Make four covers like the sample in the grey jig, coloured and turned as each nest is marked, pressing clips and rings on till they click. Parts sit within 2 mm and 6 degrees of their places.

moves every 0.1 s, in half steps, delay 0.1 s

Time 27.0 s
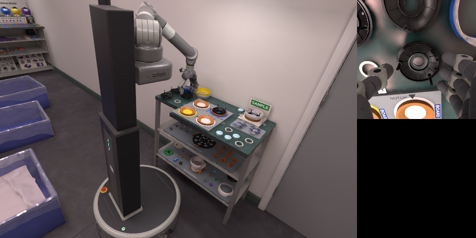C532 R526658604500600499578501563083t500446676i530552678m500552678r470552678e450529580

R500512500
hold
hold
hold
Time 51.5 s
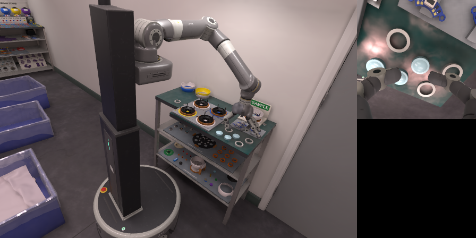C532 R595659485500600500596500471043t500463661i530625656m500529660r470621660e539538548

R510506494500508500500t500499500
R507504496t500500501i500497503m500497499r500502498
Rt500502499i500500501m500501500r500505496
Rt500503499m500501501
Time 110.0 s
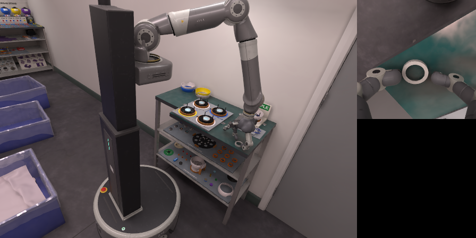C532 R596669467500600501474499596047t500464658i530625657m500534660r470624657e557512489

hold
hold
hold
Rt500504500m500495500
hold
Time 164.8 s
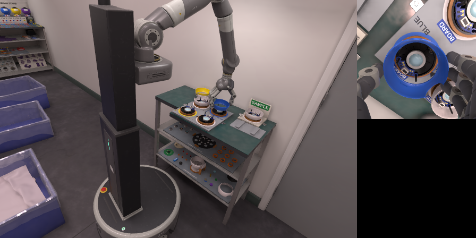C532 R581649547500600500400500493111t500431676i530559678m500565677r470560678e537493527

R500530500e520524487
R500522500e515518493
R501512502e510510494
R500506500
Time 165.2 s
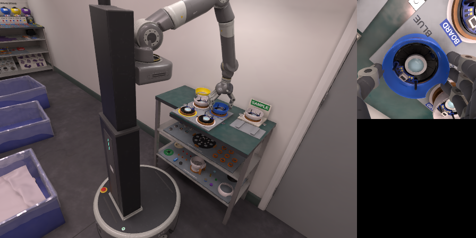C532 R581655548500600500400500493113t500430675i530560678m500566677r470560678e541498525

hold
hold
Rt500505501i500499500m500493501
Rt500502500i500499500m500498500
Rt500499500i500501500m500501500r500501500e505500490
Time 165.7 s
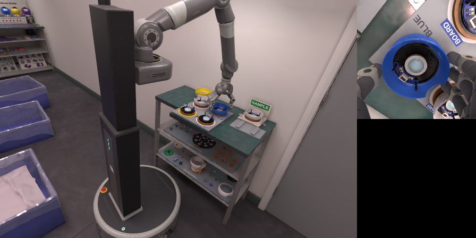C532 R581656548500600500400500493115t500428675i530560678m500567677r470560678e542499524

R500500500500502500500t500498500i500502500m500502500r500502500
Rt500497500i500504500m500503500r500504500
Rt500496500i500505500m500504500r500505500e505502490
Rt500492500i500513500m500508500r500513500
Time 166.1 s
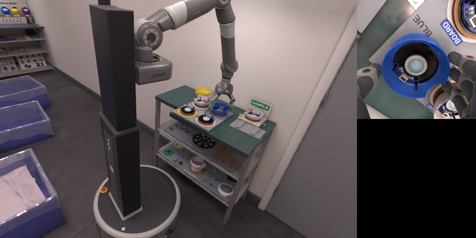C532 R581656548500600500400500494120t500426675i530563678m500569677r470563678e543499523

R499496498500502500500t500496501m500506501
R498480504500500500500
R497466511
R492460529500504500500t500501500m500499500
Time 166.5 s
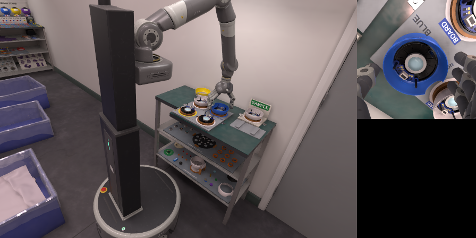C532 R581653548500600500400500494132t500421676i530574678m500576678r470574678e542497521

R484462550500510500500t500501500
R474474577500516500500
R471484598500520500500
R467494607498524501500
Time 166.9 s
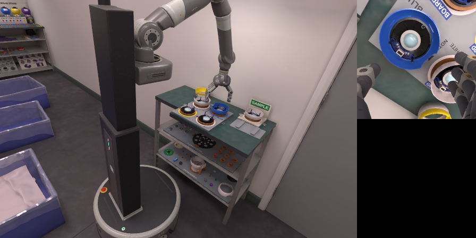C532 R576646561500600501400500503129t500422676i530575678m500575678r470574678e537492527

R465500611498526501500
R465504611500524500500
R463506612502524499500
R463508612502524499500
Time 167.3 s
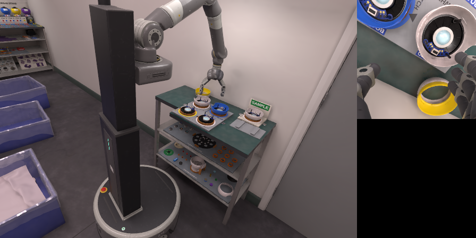C532 R569646586500600500403500522129t500422676i530575678m500575678r470575678e529497542

R467508610500524500500
R469508599500522500500
R474508584502518499500
R482506558502512499500
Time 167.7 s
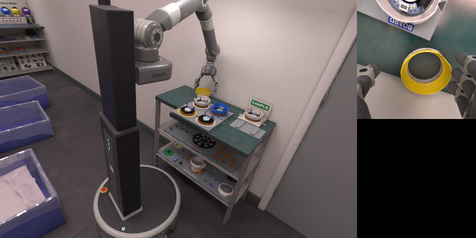C532 R561648609500600500408500540129t500422676i530575678m500575678r470575678e521505555

R490504534500508500500
R495500515
R498500504
hold
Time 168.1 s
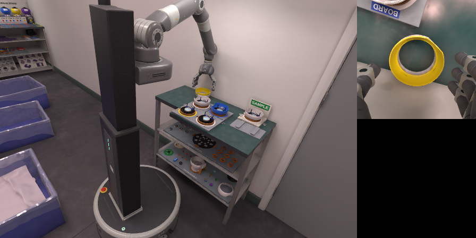C532 R559648616500600499410500544129t500422676i530575678m500575678r470575678e517510560

hold
R502518499502500499500
R500536500
R500540500e501526509
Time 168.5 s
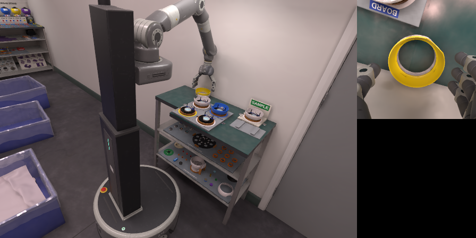C532 R559652616500600500410500544129t500422676i530575678m500575678r470575678e518512560

R500532500e501524509
R501520502e502516503
R500512500e502512503
R502506499e500502500
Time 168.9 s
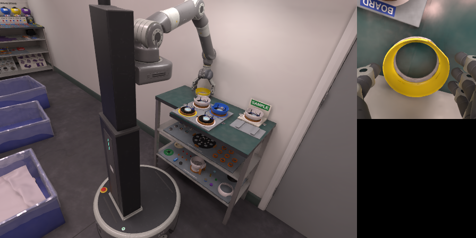C532 R559657616500600500410500544129t500422676i530575678m500575678r470575678e518516562

hold
hold
hold
Rt500508500i500492500m500491500r500493500
Rt500512500i500488500m500488500r500489500
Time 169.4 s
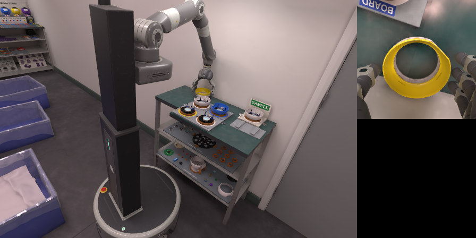C532 R560658616500600500410500544129t500423676i530575678m500575678r470574678e518517562

Ri500488500m500488500r500489500
Rt500503500i500489500m500501500r500489500
Rt500496501i500501500m500498501r500502500
Rt500500501i500503500m500495501r500503500
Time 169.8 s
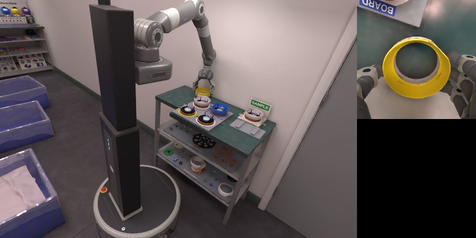C532 R560658616500600500410500544116t500429676i530561678m500568678r470562678e518517562

Rt500503501i500502500m500495500r500503500
Rt500506500i500497500m500493500r500496500
R500494500t500507500i500496500m500493500
R500482500t500507500i500496500m500492500r500496500
R497470495501502502500t500507500i500497500r500497500
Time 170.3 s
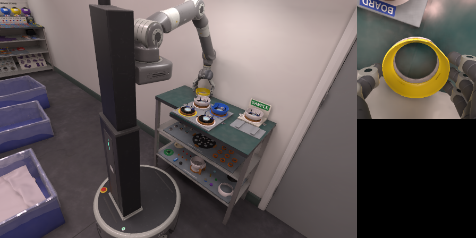C532 R559658616500600500410500544113t500429676i530561678m500566678r470562678e518516562

R494462487501506502500m500491500
R489462474500512500500i500498500
R481466458500520500500
R471470438500530500500
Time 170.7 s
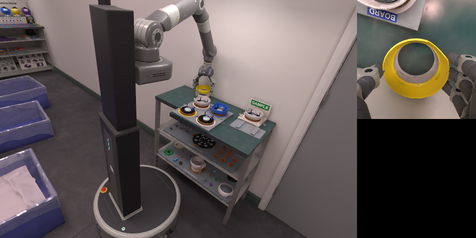C532 R558650613500600501413500549111t500430676i530560678m500565678r470560678e517508559

R464474419498538501500
R457482404498542501500
R453488397498546501500e474442476
R454494395498550501500e476450477
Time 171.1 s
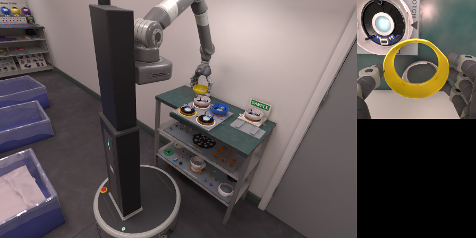C532 R550645596500600501429500571110t500431676i530559678m500565677r470560678e513494554

R452498396498550501500e484458474
R453502393498548501500e495464473
R452504391498548501500e503468470
R455504396498548501500e511476468
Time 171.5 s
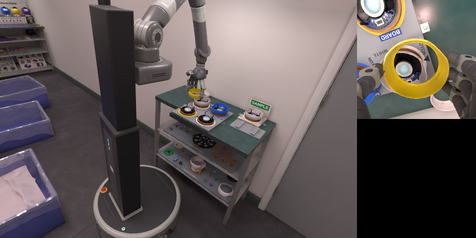C532 R540644572501600501461500592110t500431676i530559678m500565677r470560678e510484548

R456506402498546501500e520482464
R462508415501538502500e526488465
R469510430499530503500e529496468
R476510446498524501500
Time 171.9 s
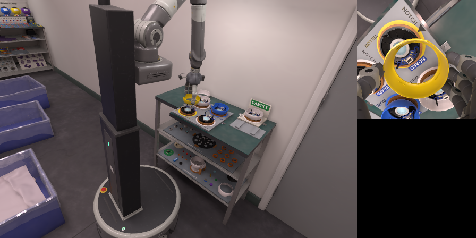C532 R530645551500600501494499600110t500431676i530559678m500565677r470560678e514479540

R485508467498516501500
R492506484
R497504495498502501500
hold
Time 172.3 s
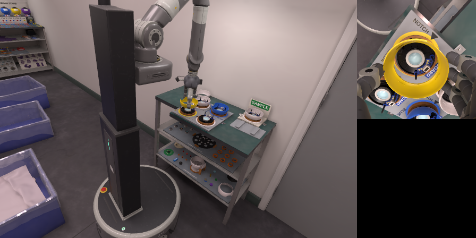C532 R527647543500600500507500600110t500431676i530559678m500565677r470560678e519480536

R500500500500500500500
hold
hold
R500512500
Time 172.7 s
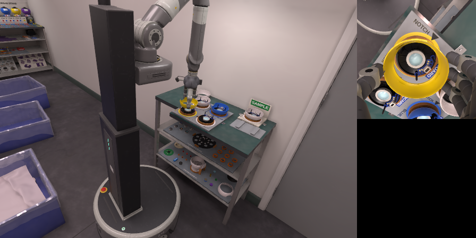C532 R526647543500600500507500600110t500431676i530559678m500565677r470560678e519480536

R500526500
R499534498502498499500
R499530498
R500522500
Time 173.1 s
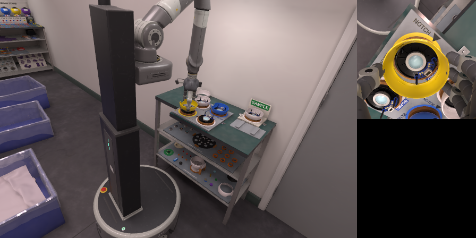C532 R526652543500600500507500600111t500431676i530559678m500565677r470560678e523484537

R501514502
hold
hold
hold
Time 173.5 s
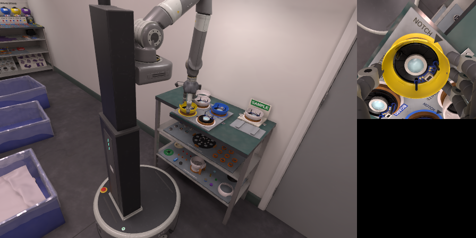C532 R527656543500600500507500600113t500429675i530560678m500566677r470560678e526488537

R499500498t500504501i500499500m500496501r500499500
Rt500501500i500499500m500499500r500499500
Rt500499500i500501500m500501500r500501500
R500500500500498500500t500498500i500503500m500502500r500503500
Rt500496500i500504500m500503500r500504500
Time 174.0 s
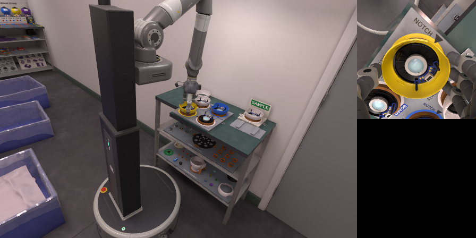C532 R526656542500600501506499600117t500427675i530561678m500568677r470561678e526488537

Rt500493500i500511500m500507500r500510500
R500498500i500513500m500508500r500512500
R500494500500498500500t500497501m500505501
R501480502500500500500t500500501
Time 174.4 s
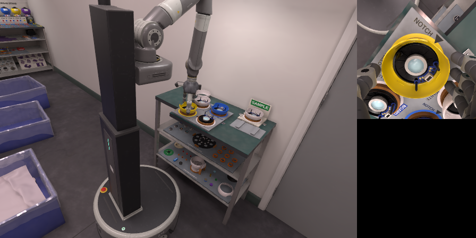C532 R526655543500600501505499600130t500421675i530572678m500575677r470572679e525487537

R502464508
R509456523500496500500t500501500
R518458541500486500500r500501500
R529468567498478501500
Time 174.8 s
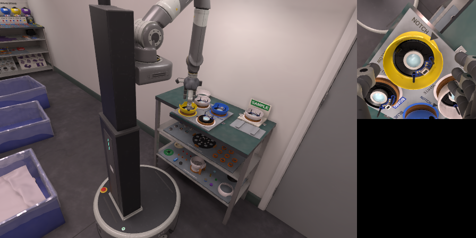C532 R527649545500600501504499600130t500422676i530575678m500576678r470574678e520481537

R538482585498472501500
R545492599499468498500e461518552
R548500604499466498500e473530552
R547506607500464500500e488540545
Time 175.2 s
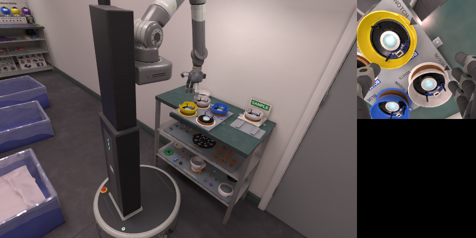C532 R535644562500600500483500599130t500422676i530575678m500576678r470575679e510481545

R549510606500464500500
R549512606500464500500
R548516604502464499500
R548518604502464499500
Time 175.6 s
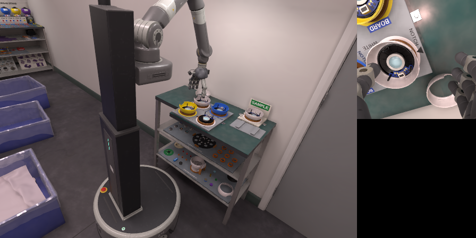C532 R546646586500600499457501590130t500422676i530575678m500576678r470575679e509491555

R546520601502466499500
R538520589502472499500
R532520572502478499500
R523514549502484499500
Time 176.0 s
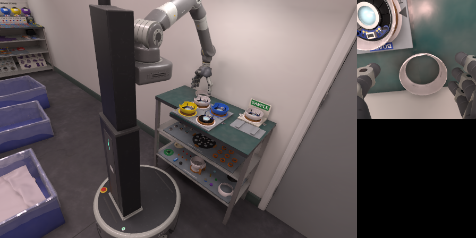C532 R556650608500600499435501576130t500422676i530575678m500576678r470575679e513506561

R513510529503490498500
R506504513
hold
hold
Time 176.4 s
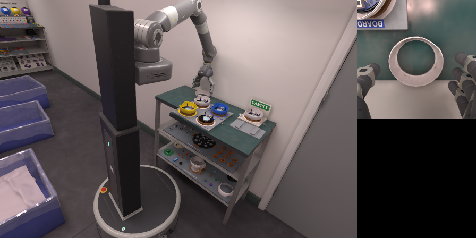C532 R559653616500600499429501570130t500422676i530575678m500576678r470575679e514513563

R503518501501500502500e501516506
R503536501
R503540501
R503532501
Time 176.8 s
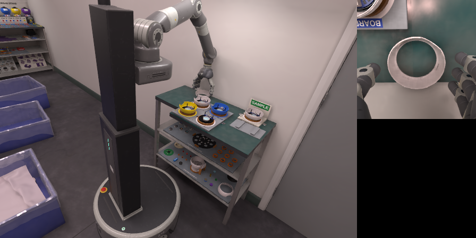C532 R560657616500600500429500570130t500422676i530575678m500576678r470575679e515516564

R502520499
R500512500
R500506500
hold
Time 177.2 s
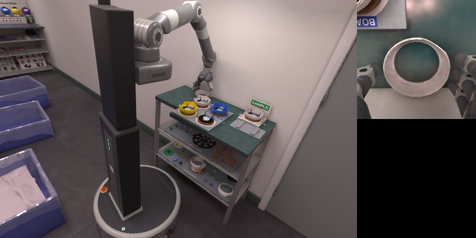C532 R560662616500600500429500570130t500422676i530575678m500576678r470575679e516520565

hold
Rt500504500i500496500m500496500r500497500
R500500500t500512500i500488500m500489500r500489500
Ri500488500m500489500
Rt500509500i500488500m500489500r500489500
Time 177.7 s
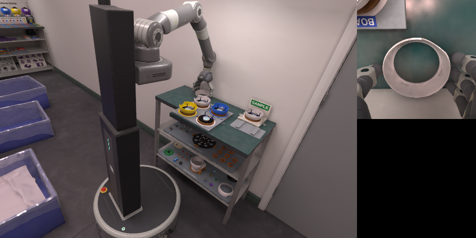C532 R560662616500600500429500570117t500429676i530567678m500569678r470568679e516521565

Rt500494500i500495500m500501500r500490500
Ri500499500r500496500
Ri500501500r500501500
Rt500505500i500498500m500496500r500500499
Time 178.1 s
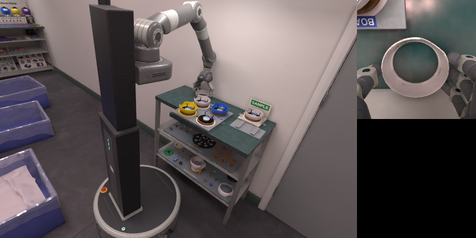C532 R560662616500600500429500570120t500425676i530561678m500569678r470560678e516521565

Rt500510501i500496500m500494500r500498500
Rt500508500i500497500m500497500
Rt500505500i500499500m500499500r500499500
Rt500507500i500497500m500497500r500497500
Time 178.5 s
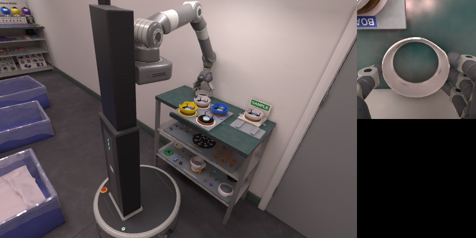C532 R560662616500600500429500570114t500429676i530561678m500567678r470560678e516521565

R500498500t500508500i500496500m500496500r500496500
R500486496m500495501
R498470489500502500500t500507501
R498450471500508500500
R498432447500516500500
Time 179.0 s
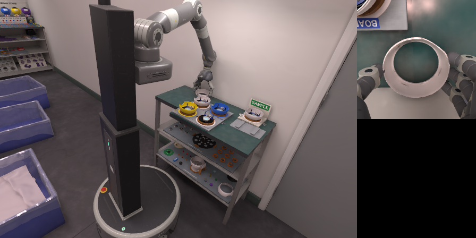C532 R560659615500600500429500571112t500431676i530560678m500566678r470559678e516517564

R496428418500526500500
R495434397500532500500
R495452385498534501500
R496468383498534501500
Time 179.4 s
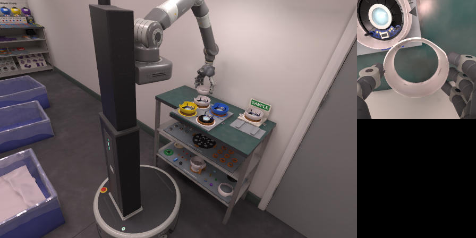C532 R559644598501600501443499582111t500432676i530560678m500566678r470559678e514497556

R494482384499536503500e502450457
R494492384499536503500
R493500382498536501500
R494504384498536501500
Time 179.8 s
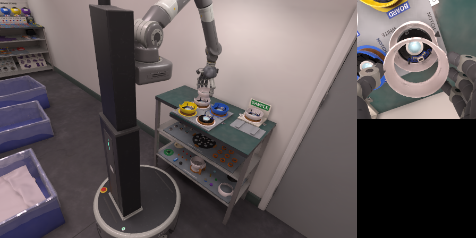C532 R558640572500600501468499595111t500432676i530560678m500566678r470559678e515485545

R494510384498534501500
R496512383498534501500
R496512383498534501500
R494514387498534501500
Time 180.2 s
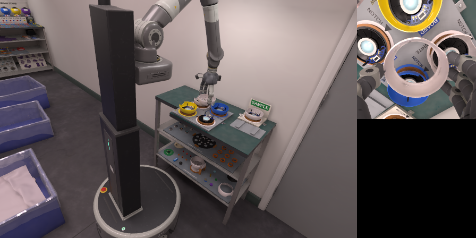C532 R556642543500600501498499600111t500432676i530560678m500566678r470559678e524480530

R493516396498532501500
R496518409497528499500
R496518437499520498500
R498516462500512500500
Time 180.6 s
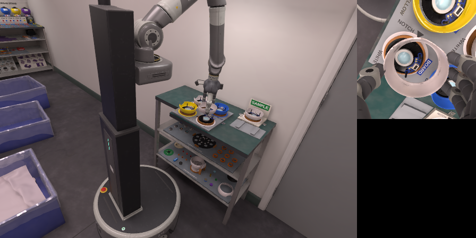C532 R555645523500600500519500598110t500432676i530560678m500566678r470559678e530480520

R498508482
R501502497
hold
hold
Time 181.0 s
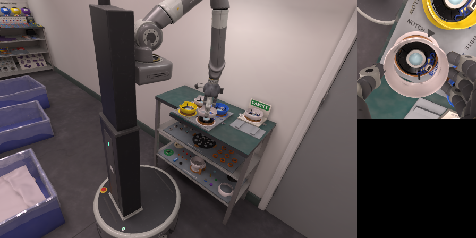C532 R555647518500600500524500597110t500432676i530560678m500566678r470559678e534481515

R500514500
R499528498500502500500
R499532498
R500530500
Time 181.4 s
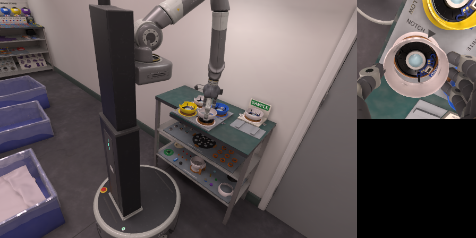C532 R555650518500600500525500597111t500432676i530560678m500566678r470559678e536484516

R500522500
R500514500
hold
hold
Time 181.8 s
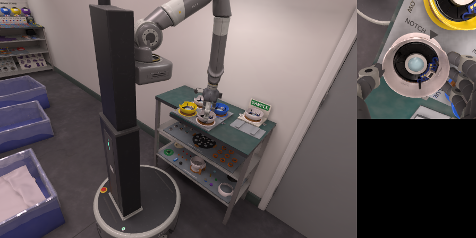C532 R555655518500600500525500597113t500430676i530560678m500567678r470559678e540489515

hold
Rt500506500i500497500m500497500r500498500
R500500500t500502500i500499500m500499500r500499500
R500500500500498500500t500499500i500501500m500501500r500501500
Rt500498500i500502500m500502500r500502500
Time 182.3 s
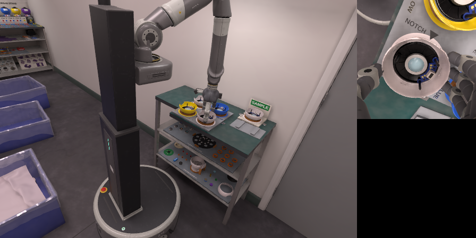C532 R555656518500600500525500597115t500429675i530561678m500568678r470560678e540489515

Rt500497500i500503500m500503500r500503500
Rt500496500i500504500m500504500r500504500
R500500500500498500500t500492500i500513500m500510500r500514500
R500496500t500495500m500507500
R500490500500502500500t500498500m500502500
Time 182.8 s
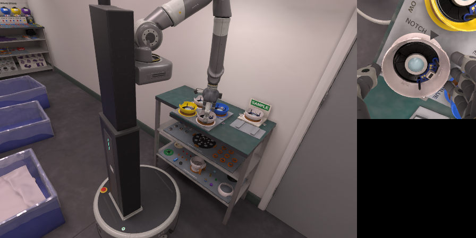C532 R555655518500600500523500597130t500422676i530570678m500575678r470570678e540489515

R500484500500504500500
R500478500
R500474500
R500478500
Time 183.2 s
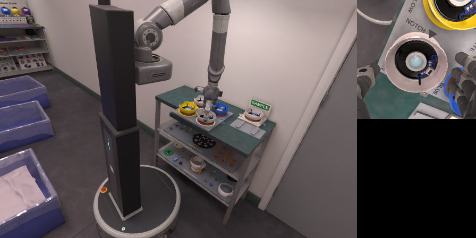C532 R555651518500600500525500597130t500422675i530575678m500575678r470575678e537486515

R498488501
R500494500
Rt500501500
hold
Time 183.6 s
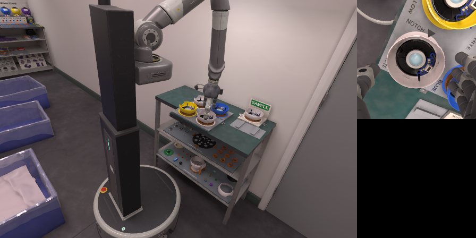C532 R555649518500600500525500597130t500422675i530575678m500575678r470575678e535483515

hold
Rt500509500i500491500m500492500r500492500
Rt500512500i500487500m500489500r500488500
R498500501500502500500t500511500i500487500m500489500r500488500
Rt500507500i500487500m500489500r500488500
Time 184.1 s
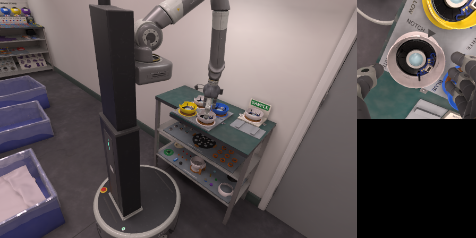C532 R555649518500600500525500597113t500431675i530566678m500567678r470566678e535483515

R499500498500502500500t500505500i500494500m500490500r500495500
R499498498500502500500t500505500i500495500m500496500r500495500
R499498498500502500500t500508500m500496500r500496500
R498500501500502500500t500502501i500496500
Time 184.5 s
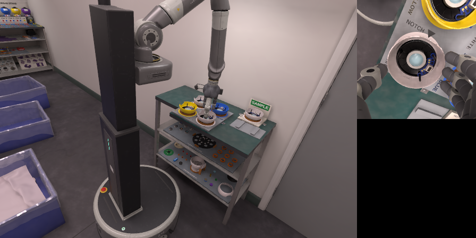C532 R555649518500600500527500596098t500436676i530557678m500558678r470558678e535483515

R498500501500502500500t500517501i500489500m500488500r500488500
R500498500500502500500t500503500i500500501m500499500r500499500
Rt500515499i500494500m500493500r500493500
Rt500496499i500505500m500505500r500505500
